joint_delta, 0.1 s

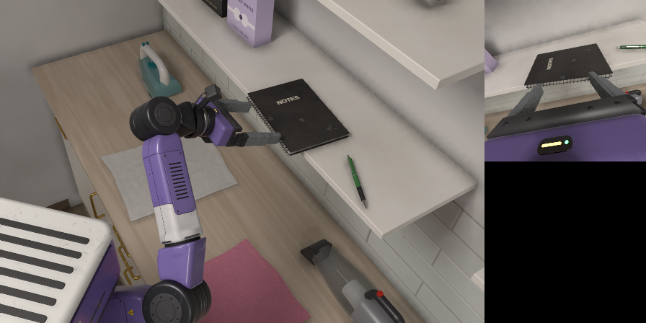R joints 88 106 -44 102 -120 96 50, 747 -416 530, 64 -64 -42, -71 -71 0, 104. Torso joints 373. Camera -84 -554 1292, 67 14 -73, 24 -97 4

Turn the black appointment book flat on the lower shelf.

R486498482455485471475499
